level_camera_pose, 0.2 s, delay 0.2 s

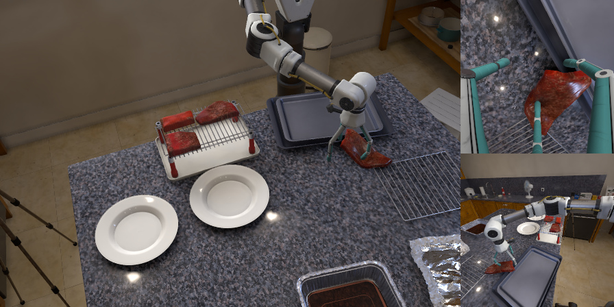R 322 1239 1148, -7 100 0, 84 6 54, 123, tips 0 -70 200, 57 33 200, -58 34 199. Base. Camera 1258, -5 73 68, 100 7 0
R580810537493600500584506554123t500500500i500500500m500500500 B500500500

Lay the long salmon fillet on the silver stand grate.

R578814539488599503587509549170t500495500i530516494m469508497
